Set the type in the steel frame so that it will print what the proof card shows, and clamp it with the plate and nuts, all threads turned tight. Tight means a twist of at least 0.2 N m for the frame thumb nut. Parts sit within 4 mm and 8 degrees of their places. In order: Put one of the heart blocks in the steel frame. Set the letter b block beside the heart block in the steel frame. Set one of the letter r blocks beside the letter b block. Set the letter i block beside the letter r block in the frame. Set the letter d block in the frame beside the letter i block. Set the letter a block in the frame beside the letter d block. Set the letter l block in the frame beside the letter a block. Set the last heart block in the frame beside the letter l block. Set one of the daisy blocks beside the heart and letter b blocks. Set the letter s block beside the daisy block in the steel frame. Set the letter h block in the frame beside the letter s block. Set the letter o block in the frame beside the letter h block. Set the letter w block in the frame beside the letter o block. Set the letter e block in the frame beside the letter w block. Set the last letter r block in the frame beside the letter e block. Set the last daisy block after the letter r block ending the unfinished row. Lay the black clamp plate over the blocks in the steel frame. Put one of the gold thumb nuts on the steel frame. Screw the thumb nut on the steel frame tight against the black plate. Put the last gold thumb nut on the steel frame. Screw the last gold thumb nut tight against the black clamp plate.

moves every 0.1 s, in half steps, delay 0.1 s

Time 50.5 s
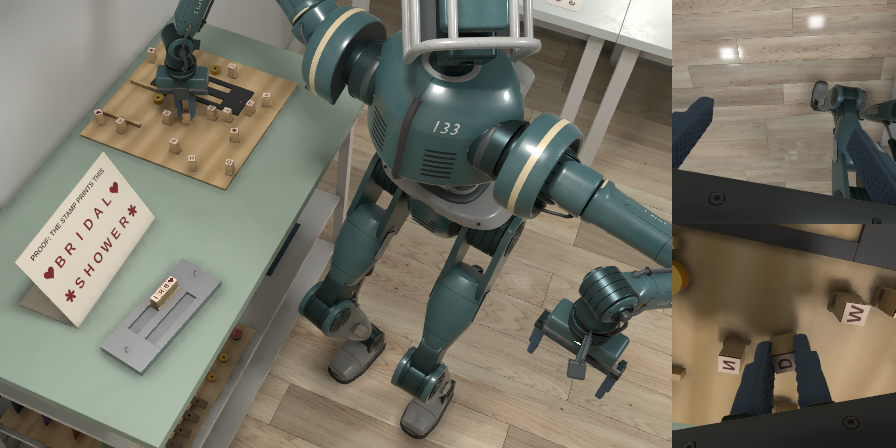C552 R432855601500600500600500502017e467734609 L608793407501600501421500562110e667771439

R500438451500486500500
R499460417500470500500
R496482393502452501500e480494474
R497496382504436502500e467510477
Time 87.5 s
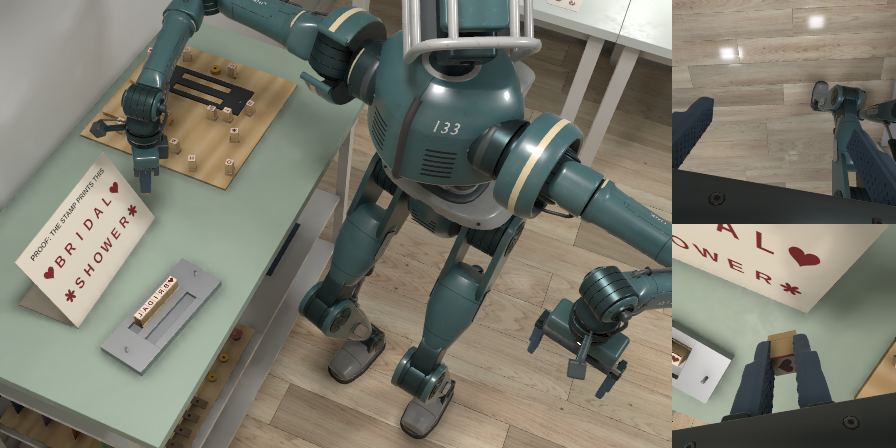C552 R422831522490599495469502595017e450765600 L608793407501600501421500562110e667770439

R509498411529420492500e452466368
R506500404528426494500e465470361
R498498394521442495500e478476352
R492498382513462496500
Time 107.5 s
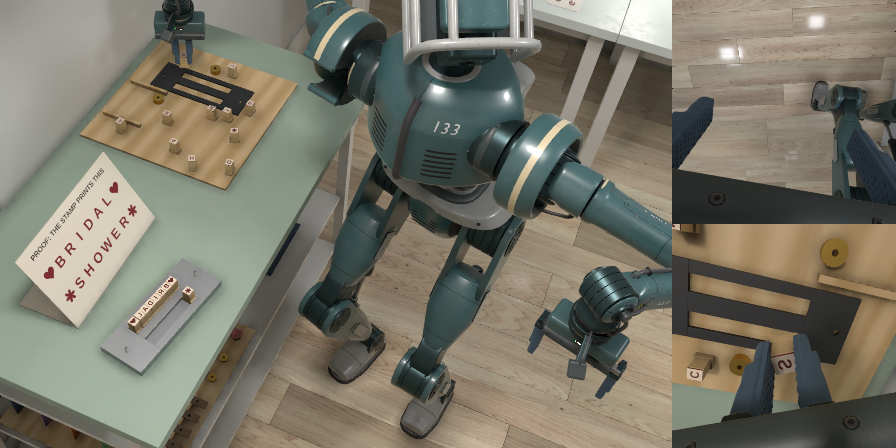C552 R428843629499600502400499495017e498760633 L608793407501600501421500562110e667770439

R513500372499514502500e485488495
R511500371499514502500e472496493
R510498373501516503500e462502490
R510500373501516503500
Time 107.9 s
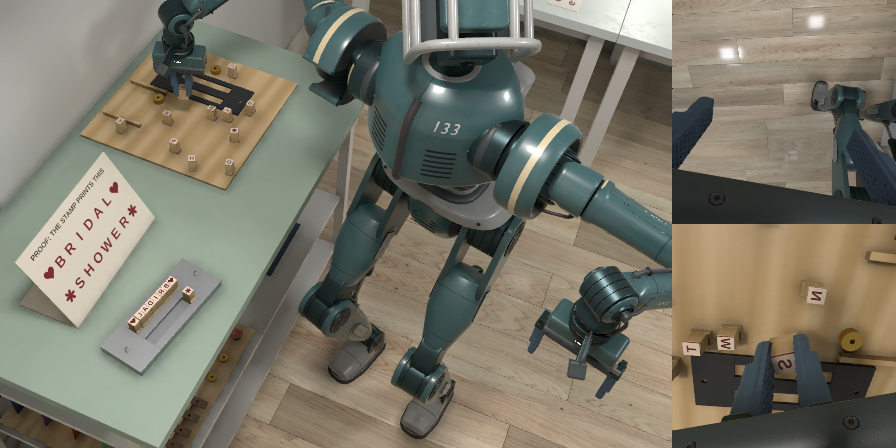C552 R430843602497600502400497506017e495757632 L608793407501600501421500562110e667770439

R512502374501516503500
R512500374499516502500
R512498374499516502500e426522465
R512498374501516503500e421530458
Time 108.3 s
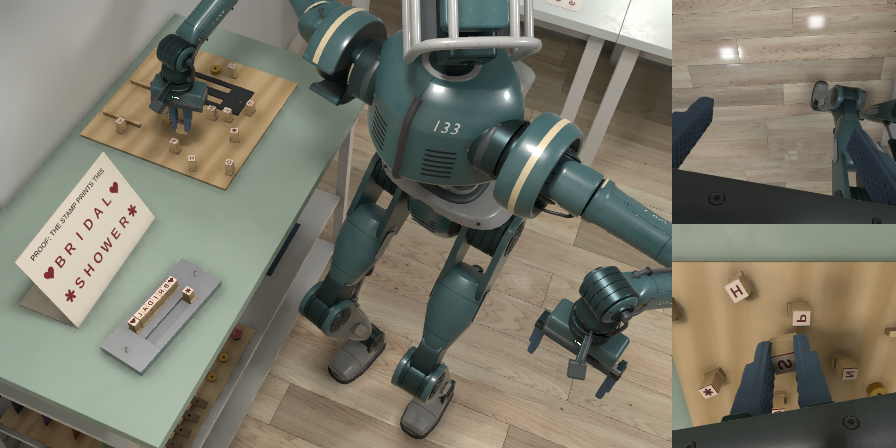C552 R433843575495600503402495517017e483758628 L608793407501600501421500562110e667770439

R511500376501516503500
R510500373501514503500
R510500373501514503500
R510500373498516504500
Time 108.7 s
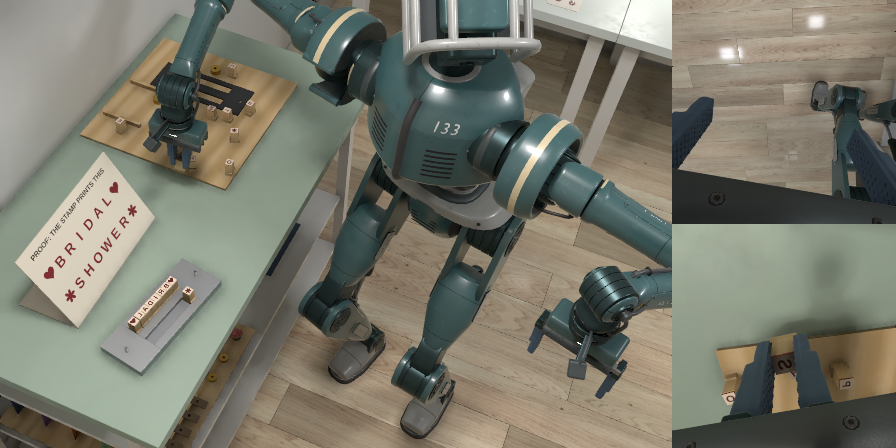C552 R435843547493600504404492528017e464764616 L608793407501600501421500562110e667770439

R509500375498516504500
R511500376501516503500
R510500373501514503500e440520380
R510500373500514504500e451514375
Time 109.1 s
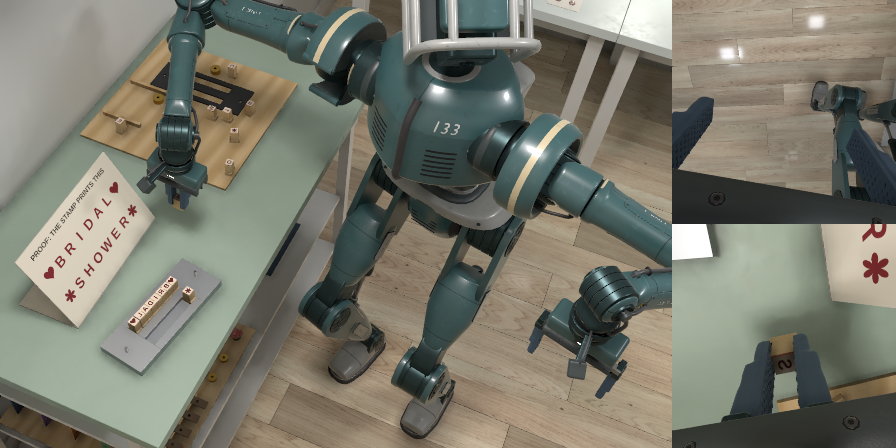C552 R438843520492600506408490539017e447770594 L608793407501600501421500562110e667770439

R510498373500514504500
R512500374498514504500
R511500371498512504500
R509502375498508504500
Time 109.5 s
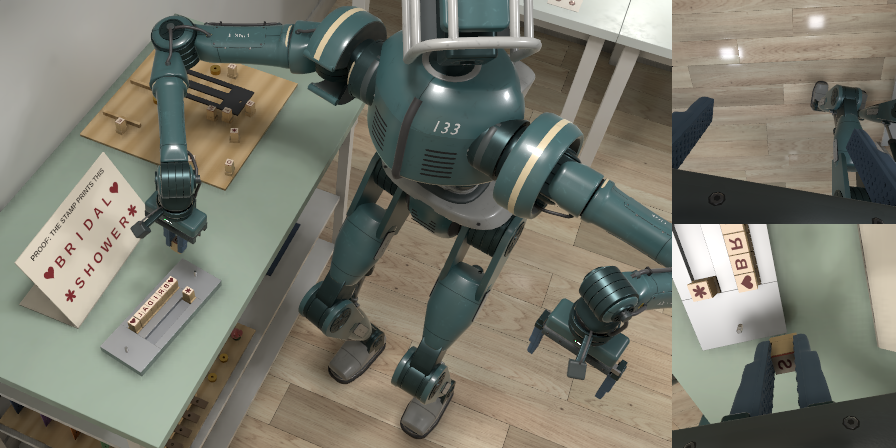C552 R441843493490599506413488548017e439774567 L608793407501600501421500562110e667770439

R509508388499506502500
R510524422
R508540457
R505542487
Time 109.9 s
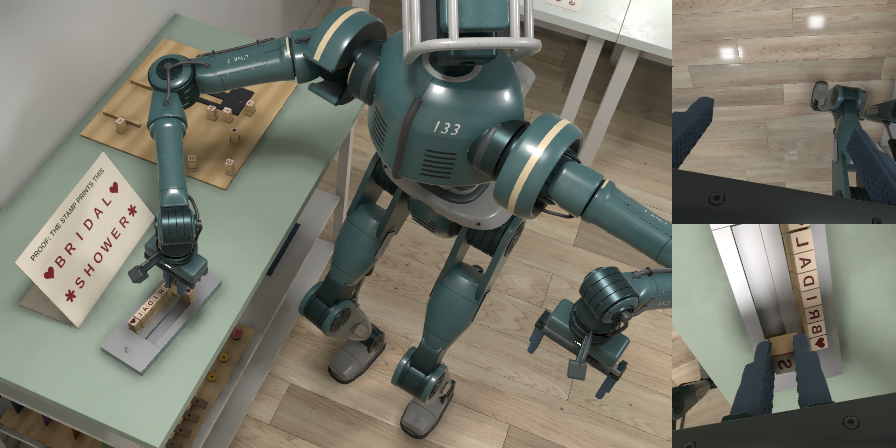C552 R443847472489599507415487552017e440777544 L608793407501600501421500562110e667770439

R502534501
R501520503
R501508503
hold
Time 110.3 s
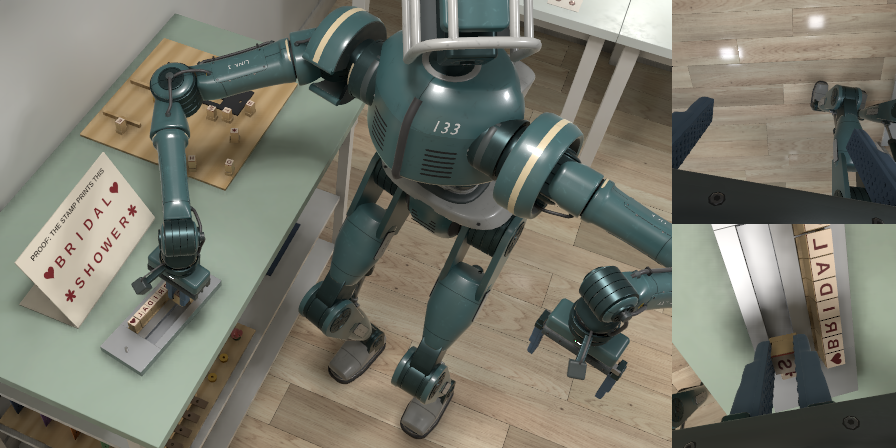C552 R444853472489599506415488552017e441780541 L608793407501600501421500562110e667770439

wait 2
R501504503
R503508504
R502510505
R502510505
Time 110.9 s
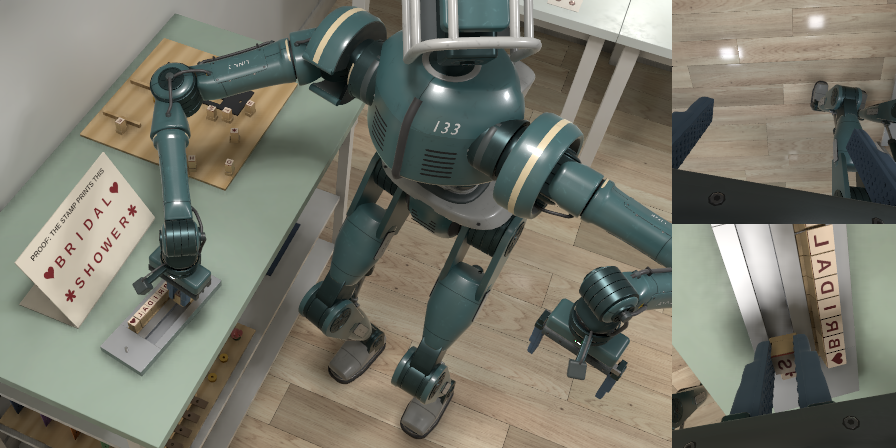C552 R444854472489599506415487551017e441781542 L608793407500600501421500562110e667770439

R504510504
R503510504
R502510501
R502508501
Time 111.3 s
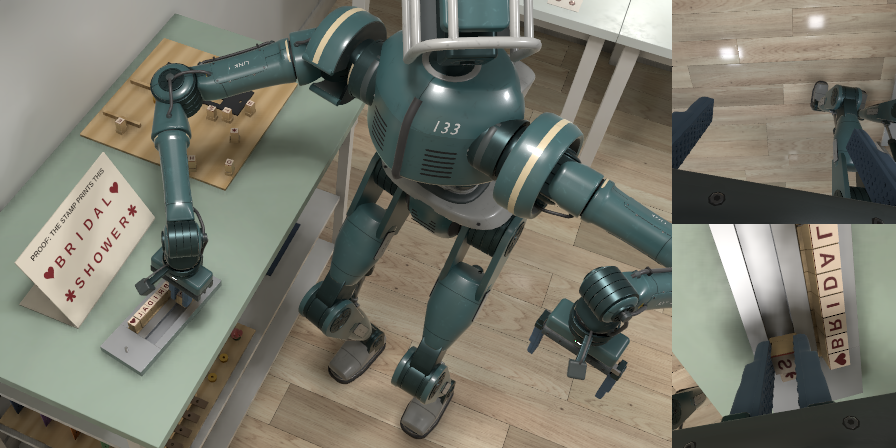C552 R445856473489599506415487551017e441782542 L608793407500600501421500562110e667770439

R503504499
R501502498497500496500
R500504500492500489500
R499506502490500484500
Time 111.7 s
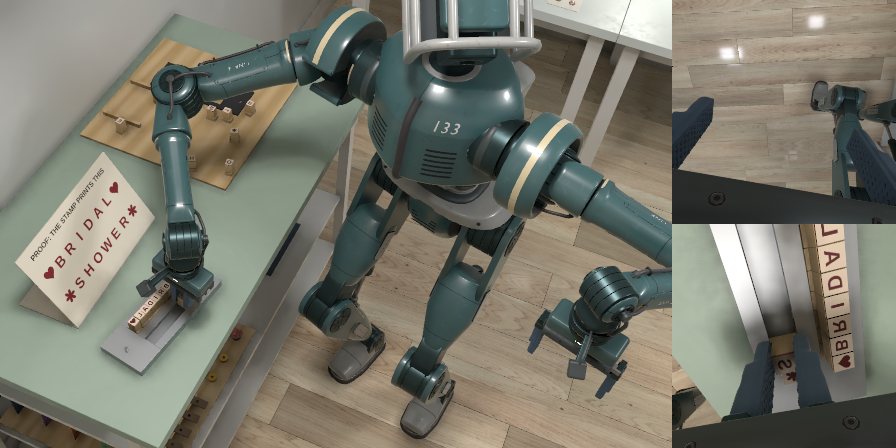C552 R445857473490599506415488551017e441782542 L608793407500600501421500562110e667770439

R500508504491500487500
R500508504496500491500
R501508503
hold
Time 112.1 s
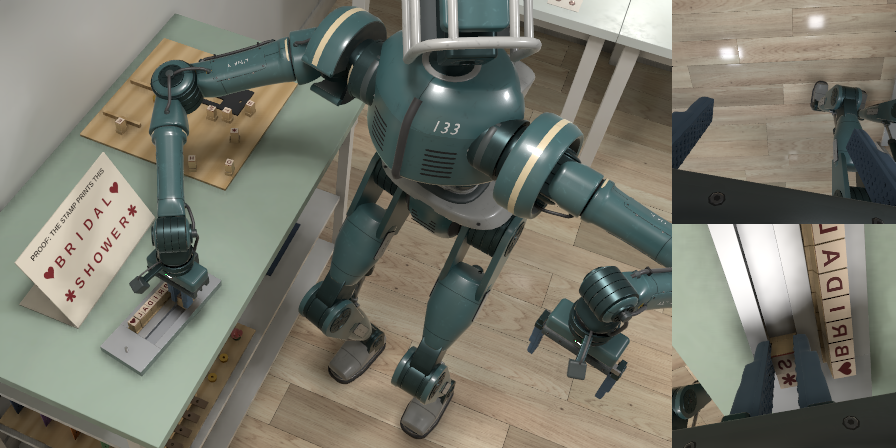C552 R445859474499600500414500552017e441783547 L608793407500600501421500562110e667770439

R502504501500500500500
hold
hold
R502502501501500498513
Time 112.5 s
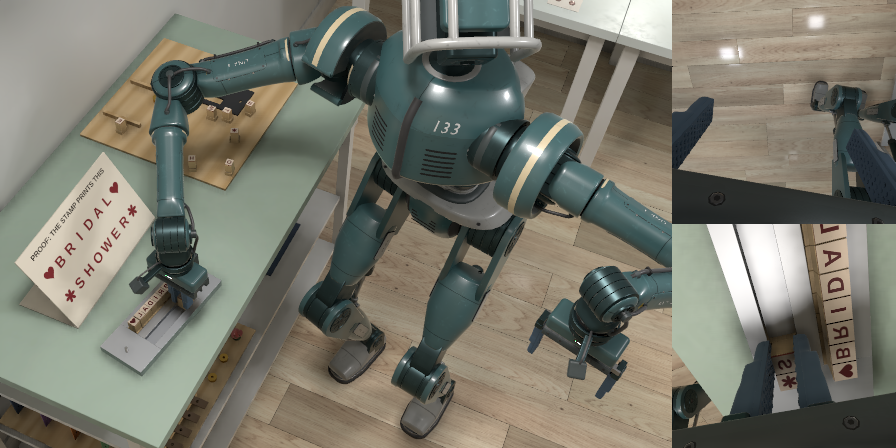C552 R445859474500600500415500552017e441784547 L608793407500600501421500562110e667770439

hold
hold
hold
R500490500
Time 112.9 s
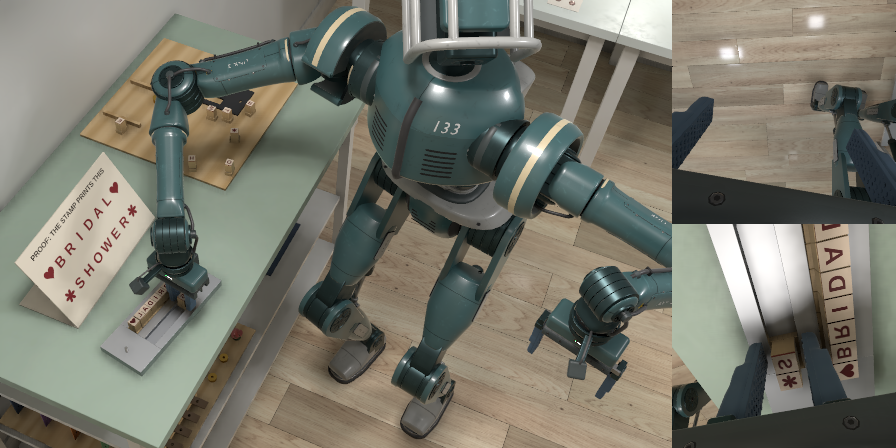C552 R445859474500600500415500552030e441784547 L608793407501600501421500562110e667770439

R499470502
R498452513e492472516
R497444537500506500500
R494454569500514500500
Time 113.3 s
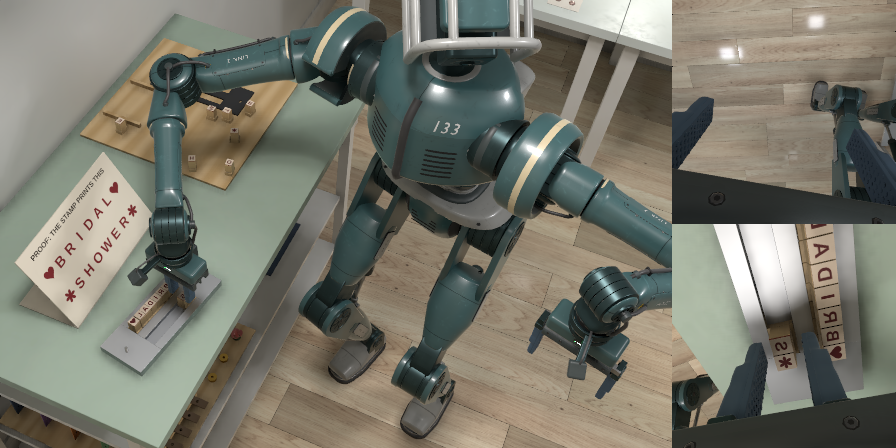C552 R445852476500600500415500552030e440781549 L608793407501600501421500562110e667770439

R492474599500526500500
R492492617500536500500
R492500623501542498500
R491500625501542498500
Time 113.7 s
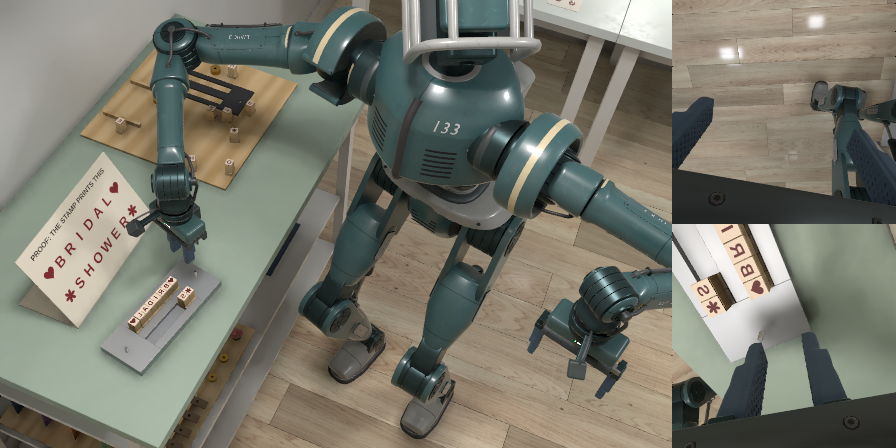C552 R443847497500600499428500569030e440776568 L608793407500600501421500562110e667770439

R491500625501542498500
R492500623500542500500
R493500624502542501500
R492502626503542499500
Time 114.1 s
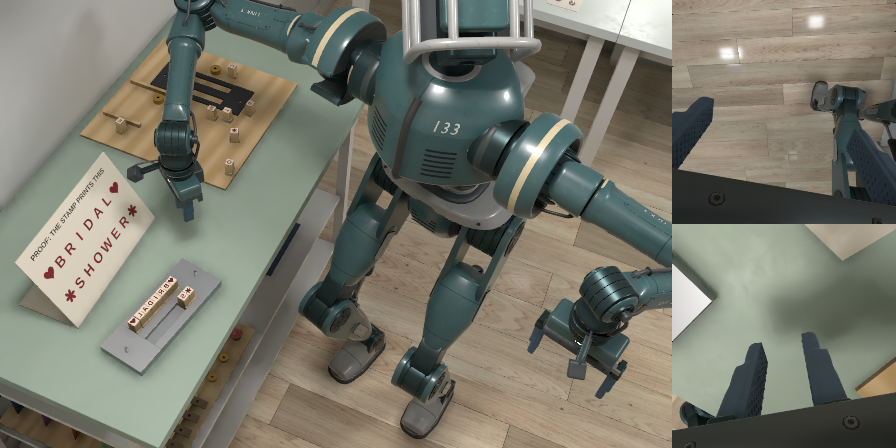C552 R441847524500600499453500588030e447771594 L608793407500600501421500562110e667770439

R489504624501542498500
R490510623500540500500e575466583
R492514619500536500500
R492514604500526500500
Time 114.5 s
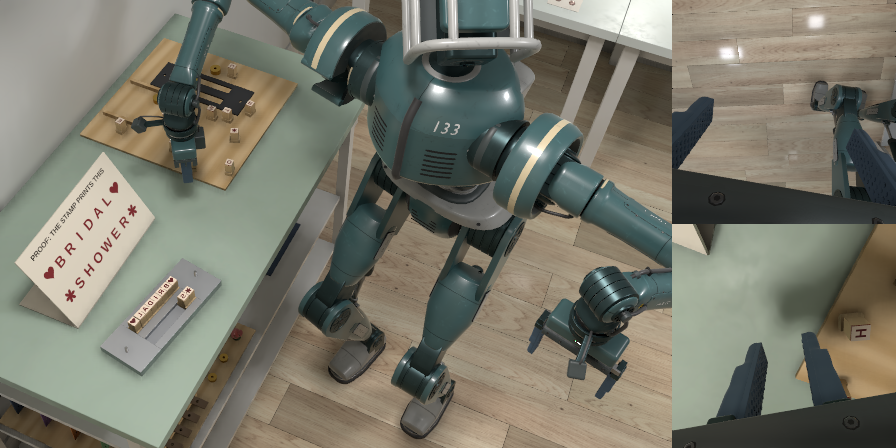C552 R439849551500600500481500598030e462763614 L608793407500600501421500562110e667770439

R493512580501514498500
R496508547501506498500
R498504521
hold
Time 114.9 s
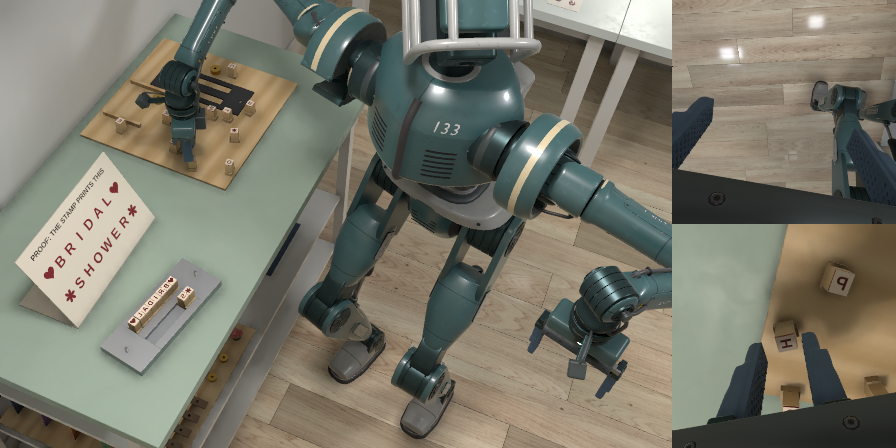C552 R437851566500600500491500600030e472758622 L608793407500600501421500562110e667771439

hold
hold
R499516497
R497532496500498500500
R499538497
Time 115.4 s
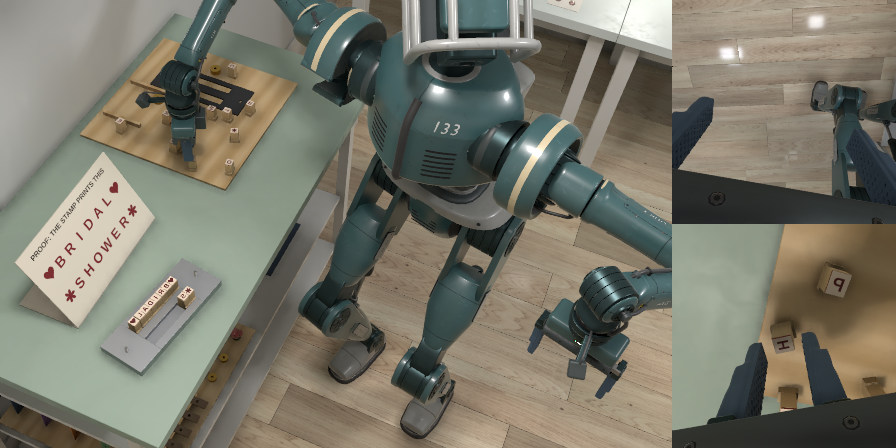C552 R437852566500600500491500600030e472758621 L608793407500600501421500562110e667771439

R500530500500500500470
R502516501
R500504500
hold
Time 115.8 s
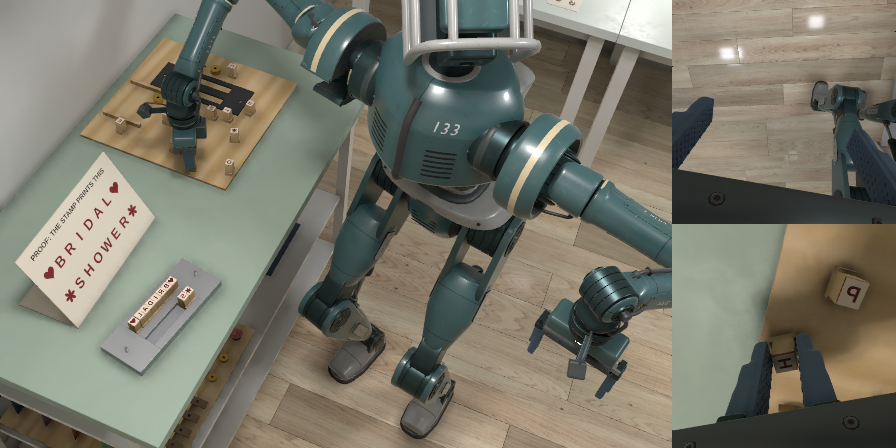C552 R437858566501600500490500600018e469760619 L608793407501600501421500562110e667771439

R500496500
R500478500
R499458497499498502500e521498515
R500440482e517500511
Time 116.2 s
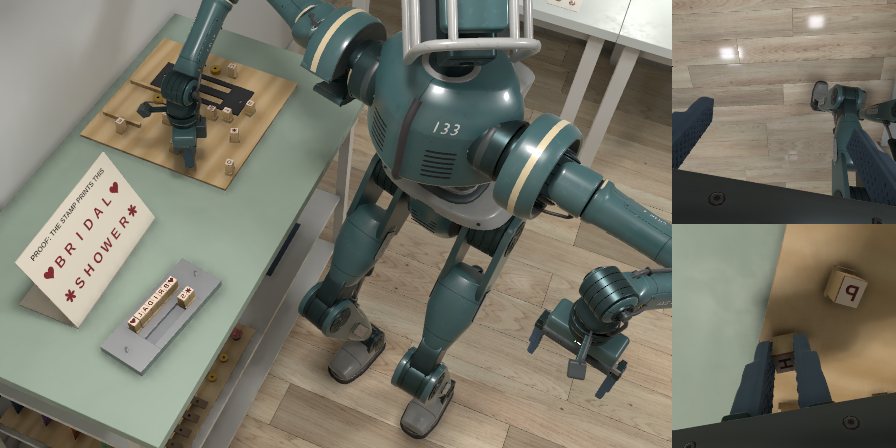C552 R437857566501600500491500600017e469759620 L608793407501600501421500562110e667771439

R502434461502494501500e500504500
R503452428502484501500e466516474
R504476399504474502500e434528449
R504492381503466504500e418536427
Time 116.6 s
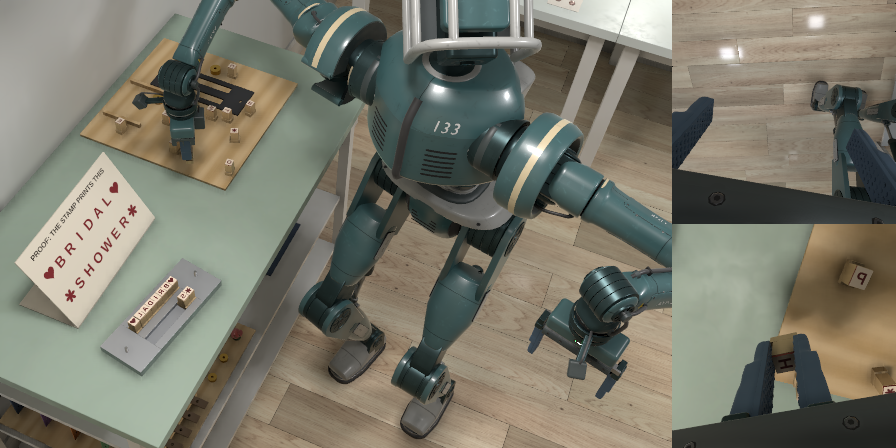C552 R438844557499600500485500599017e469760620 L608793407500600501421500562110e667770439

R502498376503462504500
R502500376504462504500
R503500374504462504500
R503500374503462504500
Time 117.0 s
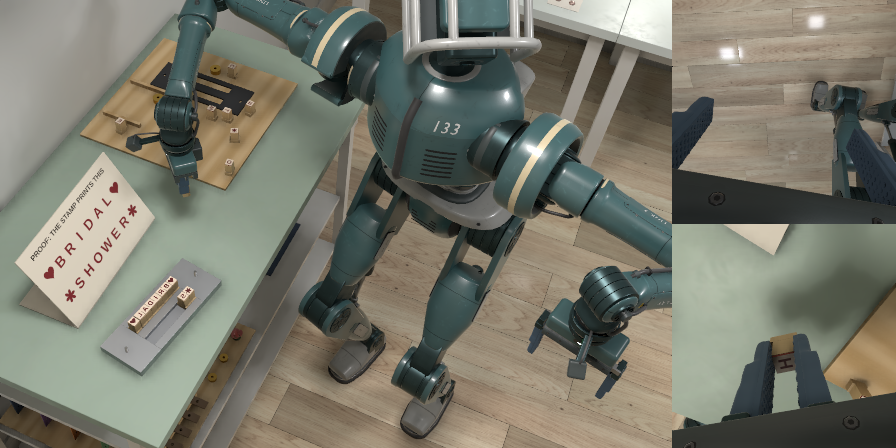C552 R439843531496600503460496591017e452768602 L608793407501600501421500562110e667770439

R505500375503462504500e450524381
R504500377504462504500e461520373
R502498376504460504500
R503500374505460503500
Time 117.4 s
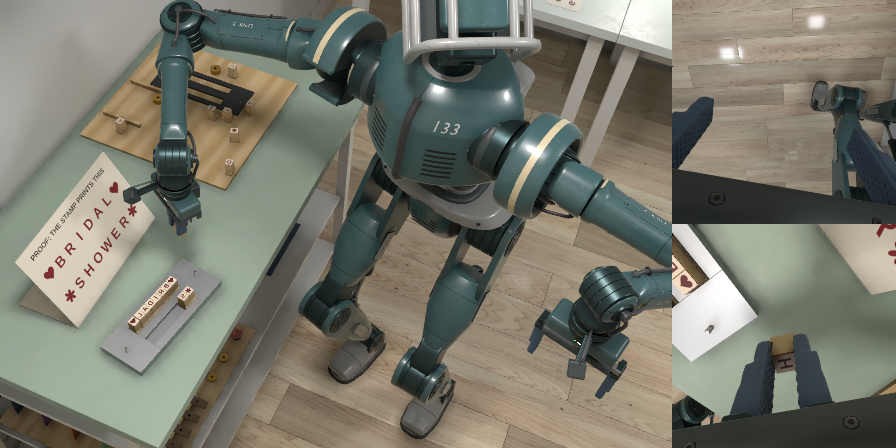C552 R440843504493600505436492576017e441774576 L608793407501600501421500562110e667770439

R503500378505464503500
R504506381505470503500
R505516393503478504500
R506534431499488502500
